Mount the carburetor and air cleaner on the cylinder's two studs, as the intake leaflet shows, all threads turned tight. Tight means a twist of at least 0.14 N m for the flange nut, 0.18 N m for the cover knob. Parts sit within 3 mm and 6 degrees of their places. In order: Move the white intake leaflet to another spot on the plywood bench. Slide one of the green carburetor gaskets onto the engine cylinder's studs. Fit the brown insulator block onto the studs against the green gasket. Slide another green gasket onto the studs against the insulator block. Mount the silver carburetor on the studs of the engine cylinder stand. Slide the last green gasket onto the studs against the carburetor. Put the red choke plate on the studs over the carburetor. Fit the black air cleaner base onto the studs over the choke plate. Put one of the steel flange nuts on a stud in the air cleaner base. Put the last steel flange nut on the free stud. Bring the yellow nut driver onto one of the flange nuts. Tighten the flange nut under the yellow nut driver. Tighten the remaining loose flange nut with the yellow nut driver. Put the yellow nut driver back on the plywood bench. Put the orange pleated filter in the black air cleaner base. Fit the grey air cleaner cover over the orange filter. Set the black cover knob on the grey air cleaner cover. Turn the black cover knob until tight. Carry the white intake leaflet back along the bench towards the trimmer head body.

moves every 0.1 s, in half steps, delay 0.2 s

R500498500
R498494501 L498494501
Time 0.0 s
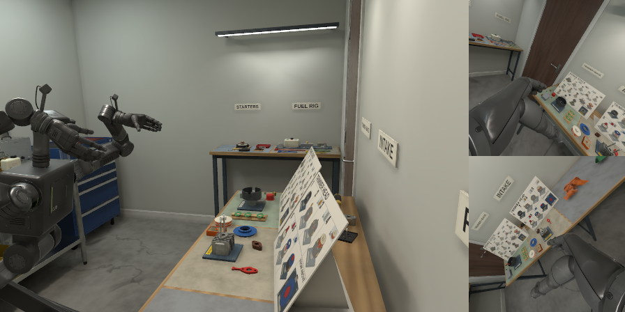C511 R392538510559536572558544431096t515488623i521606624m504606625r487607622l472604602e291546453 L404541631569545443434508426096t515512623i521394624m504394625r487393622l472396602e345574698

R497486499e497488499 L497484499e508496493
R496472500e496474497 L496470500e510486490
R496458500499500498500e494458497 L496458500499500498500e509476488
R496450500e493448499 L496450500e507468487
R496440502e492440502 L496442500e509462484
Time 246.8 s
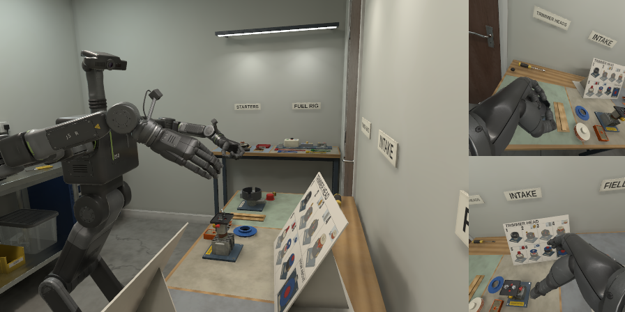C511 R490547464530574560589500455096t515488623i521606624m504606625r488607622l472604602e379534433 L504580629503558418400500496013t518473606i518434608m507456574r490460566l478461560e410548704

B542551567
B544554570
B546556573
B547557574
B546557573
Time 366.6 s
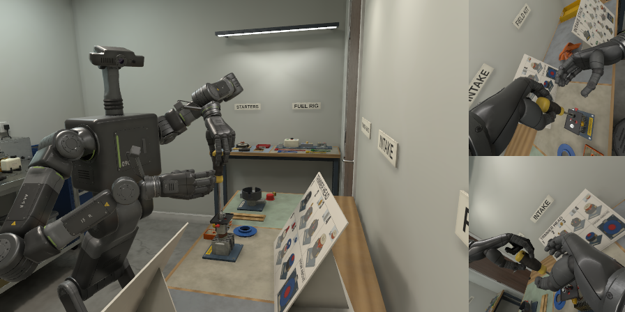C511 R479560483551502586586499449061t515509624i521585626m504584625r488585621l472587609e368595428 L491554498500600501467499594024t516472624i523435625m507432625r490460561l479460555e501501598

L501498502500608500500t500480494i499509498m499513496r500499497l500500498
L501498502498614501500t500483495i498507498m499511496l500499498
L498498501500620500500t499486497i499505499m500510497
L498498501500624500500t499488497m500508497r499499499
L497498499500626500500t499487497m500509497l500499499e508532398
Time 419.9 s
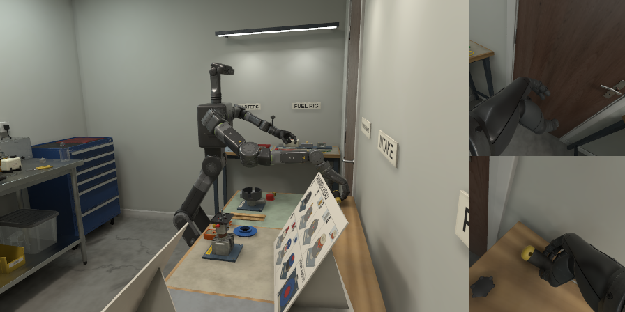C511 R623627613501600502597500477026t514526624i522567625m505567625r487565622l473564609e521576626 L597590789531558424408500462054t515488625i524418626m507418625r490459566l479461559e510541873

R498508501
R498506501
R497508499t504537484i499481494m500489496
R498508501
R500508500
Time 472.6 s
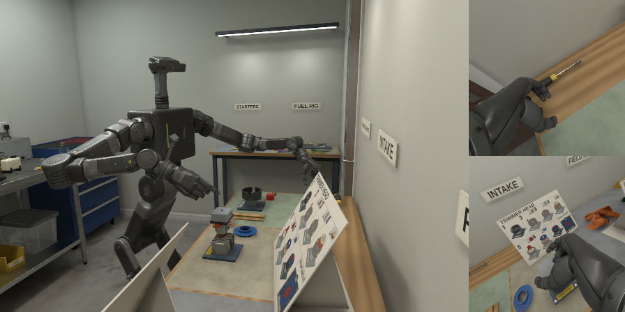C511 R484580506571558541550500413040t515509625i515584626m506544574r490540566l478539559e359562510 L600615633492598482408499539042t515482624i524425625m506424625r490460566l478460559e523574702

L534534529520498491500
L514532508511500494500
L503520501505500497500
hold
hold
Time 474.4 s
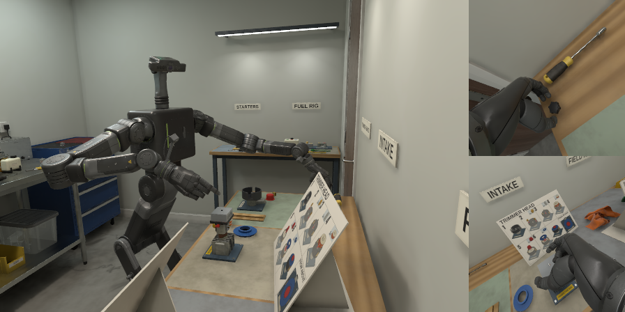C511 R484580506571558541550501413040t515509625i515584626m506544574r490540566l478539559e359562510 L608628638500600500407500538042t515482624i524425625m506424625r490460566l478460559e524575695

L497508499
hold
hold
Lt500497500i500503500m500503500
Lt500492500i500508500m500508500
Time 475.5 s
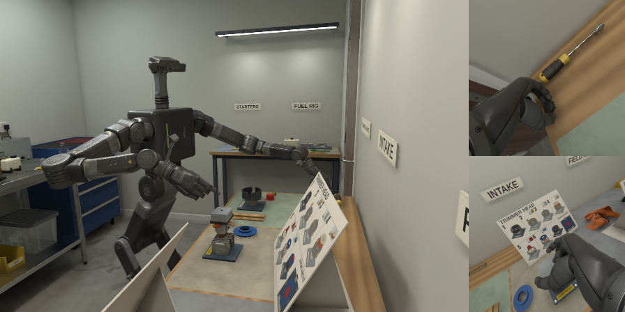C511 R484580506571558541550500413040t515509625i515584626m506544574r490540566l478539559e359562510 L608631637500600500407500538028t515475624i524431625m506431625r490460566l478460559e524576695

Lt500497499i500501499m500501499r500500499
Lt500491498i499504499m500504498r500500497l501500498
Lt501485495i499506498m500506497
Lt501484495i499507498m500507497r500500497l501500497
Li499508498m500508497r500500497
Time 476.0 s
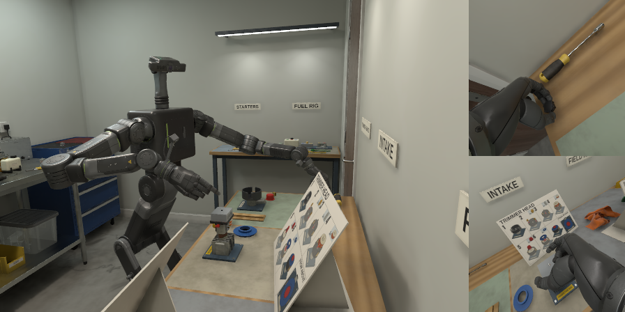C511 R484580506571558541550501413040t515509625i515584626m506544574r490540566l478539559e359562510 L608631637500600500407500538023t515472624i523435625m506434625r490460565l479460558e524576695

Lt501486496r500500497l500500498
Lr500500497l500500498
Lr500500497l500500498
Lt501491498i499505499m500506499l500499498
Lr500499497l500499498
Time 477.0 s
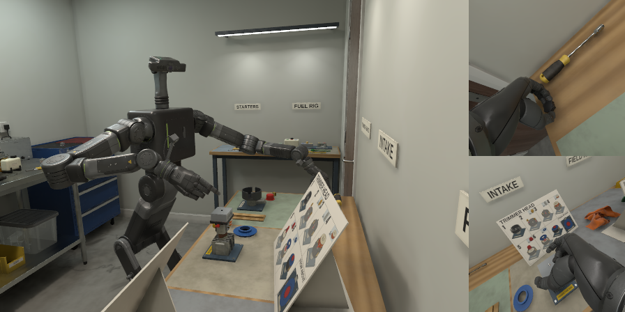C511 R484580506571558541550501413040t515509625i515584626m506544574r490540566l478539559e359562510 L607628637500600500407500538022t515472624i523435625m507434625r490459557l478459551e524576695

L447438458r500499499
L430438443
L419438435t501488497m499506497r500499499
L417440432t501486496i499506498m499507497
L416440430t502484496i499507498m499508497e507492484
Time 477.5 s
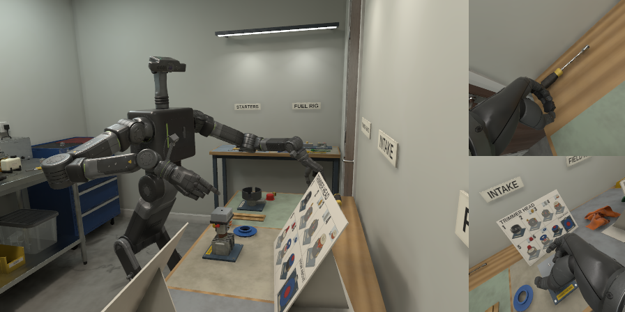C511 R484580506571558541550501413040t515509625i515584626m506544574r490540566l478539559e359562510 L594613625500600500407500538021t515472624i523435625m506435625r490458556l478459551e524574698

L416440430e512490475
L416438430i499507498m500508497
L417442432t501484496
L419440431
L420444432
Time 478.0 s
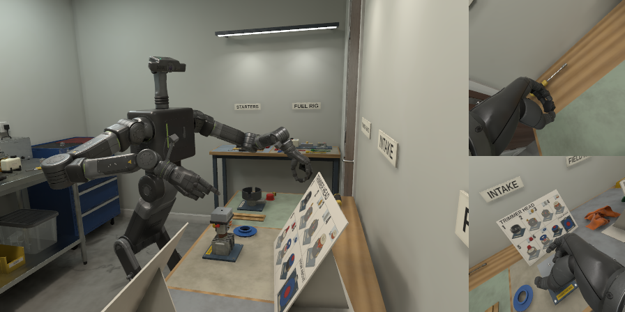C511 R484580506571558541550501413040t515509625i515584626m506544574r490540566l478539559e359562510 L576601610500600500407500538021t516471624i523436625m505435625r490458556l478459551e526573691

L421444436t500487496i499506498m500507497
L436456451t500489497m500507498
L466474475t500487496
Lt501485495i499507498m500508497
L502498504
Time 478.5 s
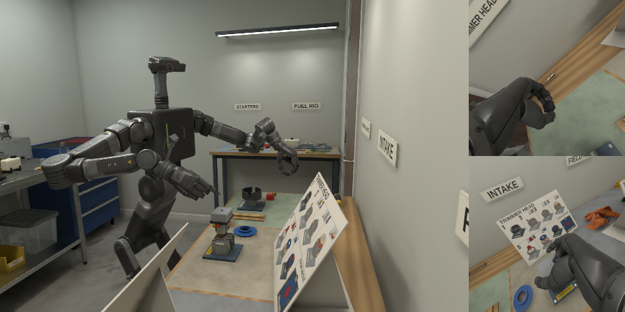C511 R484580506571557541550501413040t515509625i515584626m506544574r490540566l478539559e359562510 L560590597500600500407500538021t515471624i523436625m506435625r490458556l478459551e528571679

hold
Lt501485496
L498498501
B500497498
B501489492
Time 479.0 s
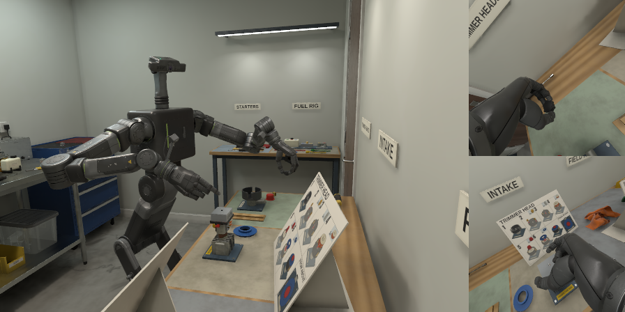C511 R484580506571558541550501413040t515509625i515584626m506544574r490540566l478539559e359562510 L560590597500600500407500538021t515471624i523436625m506435625r490458556l478459551e528571679

B501477483
B502464473
B502454466
B502447461
B502443458
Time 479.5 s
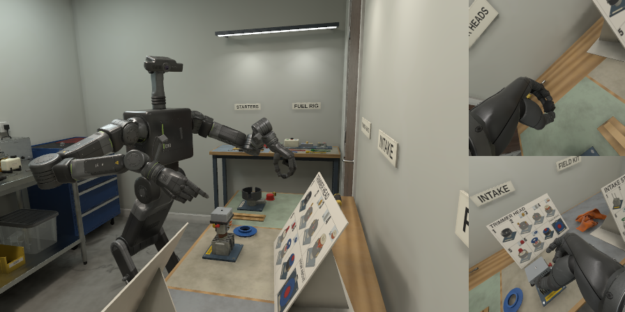C511 R470580491573558536544500410040t515509625i515584626m506544574r490540566l478539559e345562504 L552590576500600499410500544021t515471624i523436625m506435625r490458556l478459551e525571660

B502442457
B502445458
B501450462
B501458468
B501468476
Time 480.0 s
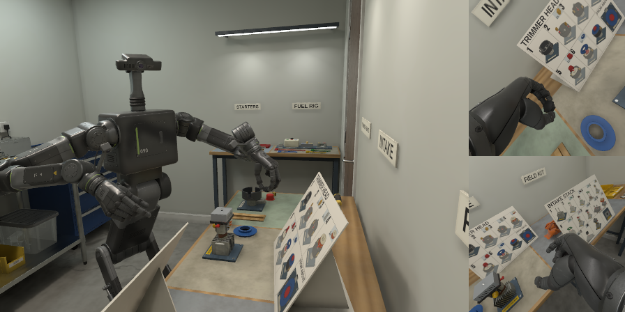C511 R431580458578557524529501404040t515509625i515584626m506544574r490540566l478539559e314562492 L526590529500600500418500558021t515471624i523436625m506435625r490458556l478459551e515571621

B501479484
hold
hold
hold
hold
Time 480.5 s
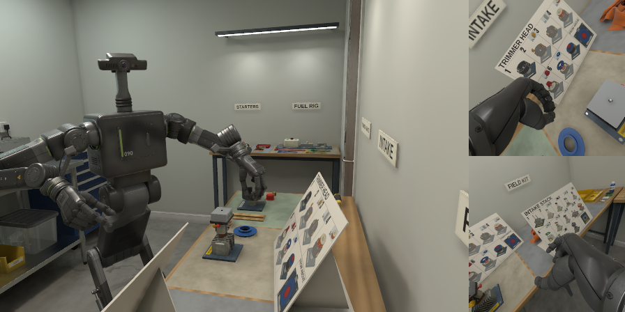C511 R421580452579557521526501403040t515509625i515584626m506544574r490540566l478539559e303563489 L519590519500600500420500561021t515471624i523436625m506435625r490458556l478459551e510571608

hold
hold
hold
hold
hold
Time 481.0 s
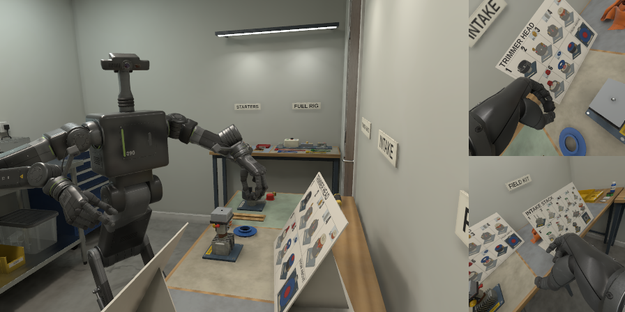C511 R421580451579557521526501403040t515509625i515584626m506544574r490540566l478539559e302562489 L518590519500600500421500561021t515471624i523436625m506435625r490458556l478459551e509571608

L496498502
L463490486
L429482470
L407476460
L407478460
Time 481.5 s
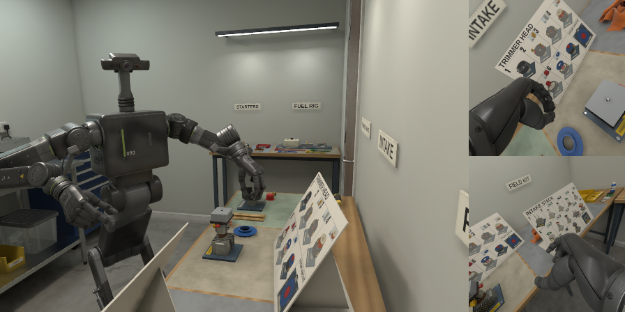C511 R422580452579558521526500403040t515509625i515584626m506544574r490540566l478539559e302562489 L513589517500600500421500561021t515471624i523436625m506435625r490458556l478459551e508572604

L424486462500502500500
L446496468
L472502481
hold
hold
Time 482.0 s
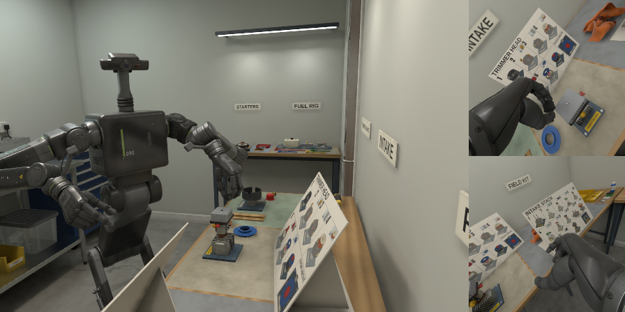C511 R422580452579558521526501403040t515509625i515584626m506544574r490540566l478539559e303562489 L496586508500600500421500561021t515471624i523436625m506435625r490458556l478459551e503572591

hold
L501498502
R504500503500498500500t500502500i500499500
R530506513500488500500t500504500i500496500e524528489
R562514525499476498500e550552479
R591520537501466497500t500504500i500496500e578570471
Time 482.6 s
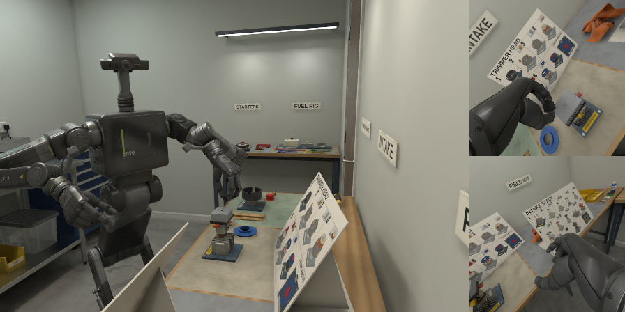C511 R423581452578558523528501404038t515510625i515583626m506544574r490540566l478539559e304563488 L496586508500600500421500561021t515471624i523436625m506435625r490458556l478459551e503572590

R604524543501460497500t500503500i500495500e592566468
R610526547501456497500t500503500i500495500e604566470
R610526547501456497500t500503500i500495500
R610526547501456497500t500504500i500494500
R608526548501458497500t500504500i500494500
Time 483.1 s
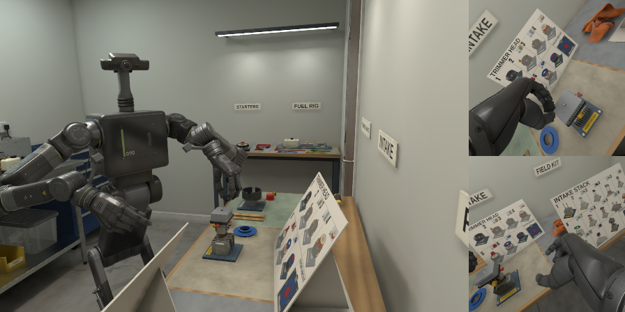C511 R449587463567555550559501420029t515516625i515575626m506544574r490540566l478539559e326579481 L497587508500600500421500561021t515471624i523436625m506435625r490458556l478459551e503572590

R608526548501458497500t500504500i500493500
R609526550501458497500t500504500i500493500
R611526549501458497500t500505500i500493500
R609526550500458500500t500505500i500493500 Li499506499
R598524554500464500500t500505500i501493500
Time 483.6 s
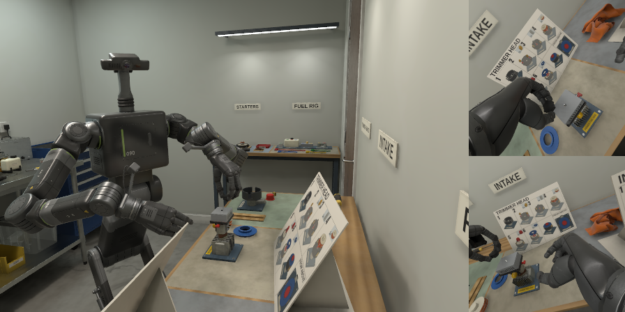C511 R472593474549553569582500442019t515521625i515566626m506544574r490540566l478539559e356588480 L497586508500600500421500561021t515471624i523436625m506435625r490458556l478459551e503572590

R582524558499470498500t500505500i501493500
R555522554499482498500t500505500i501493500
R531516549t500506500
R512510534500498500500t500506500
Rt500506499i500499499
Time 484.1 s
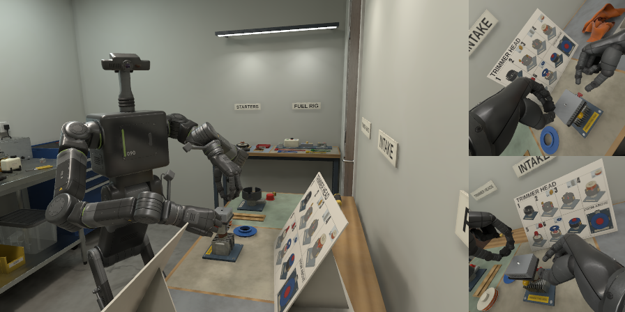C511 R489600487533553578592500461005t515530625i516556626m506544574r490540566l478539559e377589483 L497586508500600500421500561021t515471624i523436625m506435625r490458556l478459551e503572590

Rt500506500
Rt500505500
Rt500502500
Rt500503499i500496499m500500499r500500499
Rt500501500i500501500m500500501r500499500
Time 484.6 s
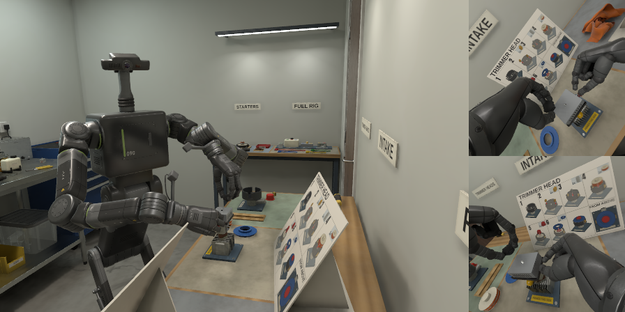C511 R489600488533553578592500461000t516536625i516555625m506544574r490540566l478539559e378589484 L497587508500600500421500561021t515471624i523436625m506435625r490458556l478459551e503572590

Rt500505499i501497499m500500499r500500499l501500499
R496498502t500507498i501496498m500500497r500500497l501501497
Rt499500500i499502501m500500499r500500499l501500500
Ri499503501m500500501r500500502
Rr500500502l500500502
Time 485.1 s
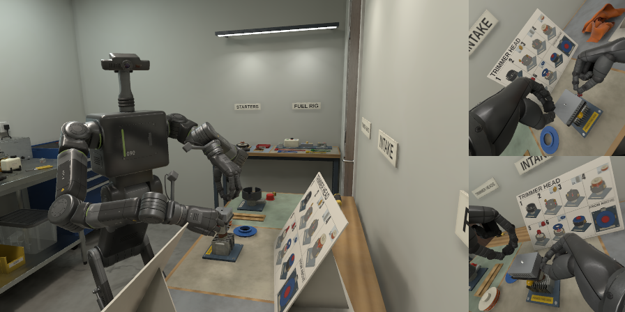C511 R489600488533553578592500461000t515539624i516555625m506544573r490540565l479539559e377589484 L497586508500600500421500561021t515471624i523436625m506435625r490458556l478459551e503572590

Rl500500501
hold
R501496506
R502496512
R503498514
R501500513
R501498511
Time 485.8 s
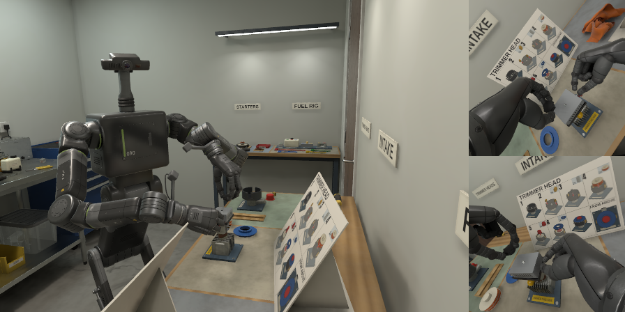C511 R489600489533553578592500461000t515538624i516556625m506544574r490540566l479539559e378590484 L497586508500600500421500561021t515471624i523436625m506435625r490458556l478459551e503572590

R500496509
R499496507
R498498501
Rt502499500
Rt502499501
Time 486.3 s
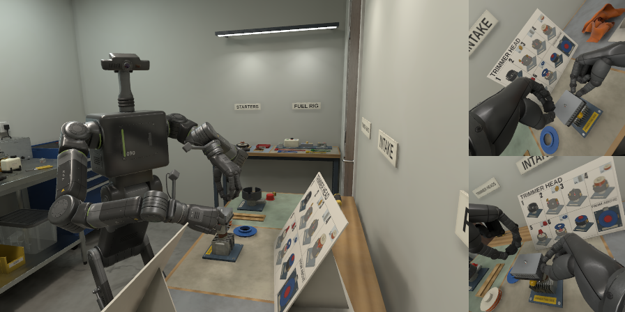C511 R489600490533553578592500461000t514539624i516556625m506544574r490540566l479539559e377590485 L497586508500600500421500561021t515471624i523436625m506435625r490458556l478459551e503572590

Rt501500500
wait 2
R499500503
R499502503
R499504503
hold
R498502496
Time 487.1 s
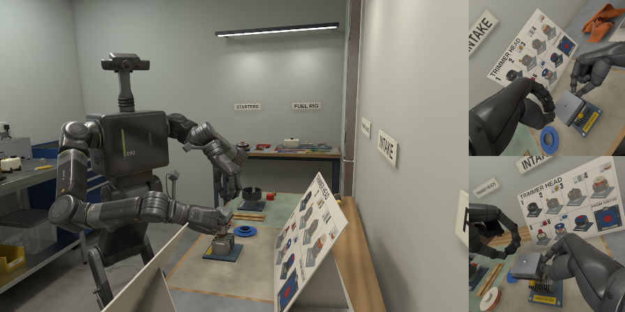C511 R489600490533553578592500461000t515539624i516556625m506544574r490540566l479539559e378590485 L497586508500600500421500561021t515471624i523436625m506435625r490458556l478459551e503572590

R495500491t500499501
R493496483
R493492479
hold
R497496495
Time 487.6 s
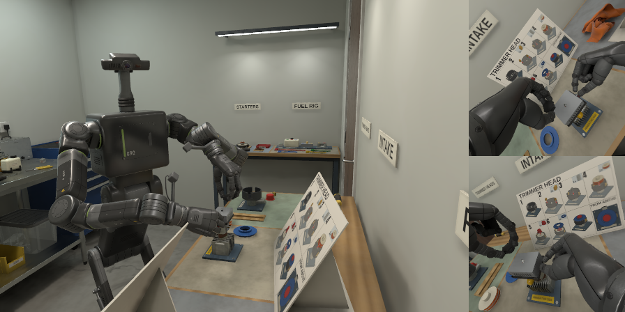C511 R489601488533553578592500461000t515538625i516556625m506544574r490540566l479539559e377590484 L497586508500600500421500561021t515471624i523436625m506435625r490458556l478459551e503572590

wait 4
R499498503
hold
hold
R490490482500502500500t500495499i499505500
R476482461500506500500t500490499i499511500
R449472441498516501500t500485500i499516500
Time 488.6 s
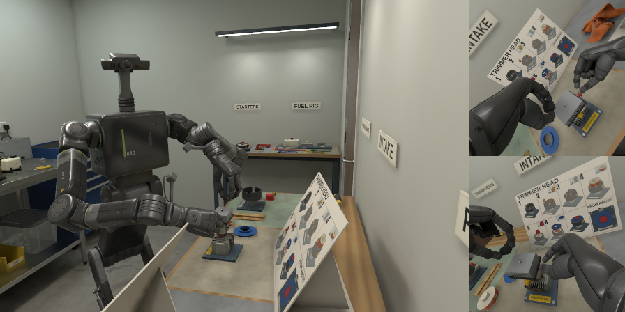C511 R488600486533553578592500461000t515537625i516556625m506544574r490540566l479539559e377589484 L497586508500600500421500561021t515471624i523436625m506435625r490458556l478459551e503572590

R424470441498526501500t500483500i499517500
R405468447498534501500
R395468455498538501500i500506500 L496498500
R393468458498540501500 L488502491
R395470462498540501500 L480506481498500501500
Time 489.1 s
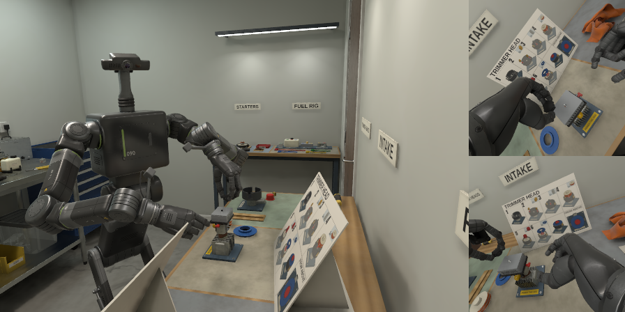C511 R471594472548554569582500442027t515518624i515576625m506544574r490540566l479539559e357588480 L496586508500600500421500561021t515471624i523436625m506435625r490458556l478459551e503572590

R396472461499540503500 L478510476
R396472461499540503500 L480512479
R398470460499540503500 L486514487498500501500
R397470463499540503500e387436514 L493512495
R397468463499540503500e392426518 L498508501
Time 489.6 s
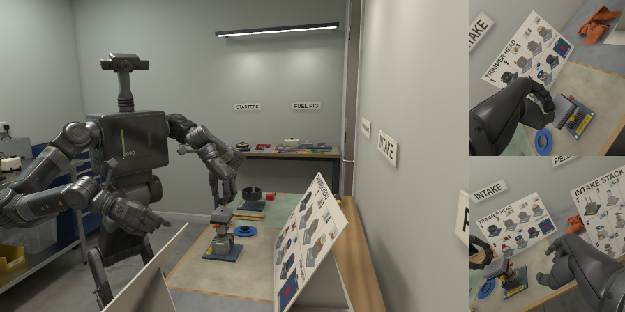C511 R447588461567556549558500419028t515517624i515577625m506544574r490540566l479539559e328581481 L492589503499600499421500561021t515471624i523436625m506435625r490458556l478459551e500573586

R398470465499540503500
R406472465499536503500
R416474468499534503500e427432529
R443480479500524500500e457470526
hold
